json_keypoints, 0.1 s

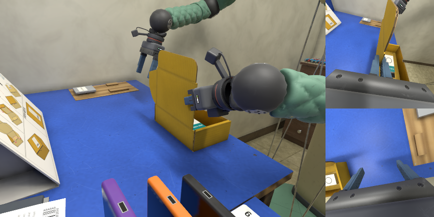R 752 -332 928, 34 7 -94, 19 -98 0, 93. L 727 34 944, 14 -89 -43, -99 -15 0, 6. Base. Camera 980 496 1145, -32 -86 -40, -94 34 3
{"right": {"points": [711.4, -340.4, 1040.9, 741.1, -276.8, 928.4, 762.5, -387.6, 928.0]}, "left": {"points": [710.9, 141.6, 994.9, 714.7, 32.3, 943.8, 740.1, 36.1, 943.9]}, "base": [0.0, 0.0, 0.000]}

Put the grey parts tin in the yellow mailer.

{"right": {"points": [756.0, -378.3, 1037.6, 786.1, -315.0, 925.1, 807.4, -425.8, 925.0]}, "left": {"points": [710.9, 141.6, 994.7, 717.6, 32.7, 943.6, 737.4, 35.8, 943.7]}}
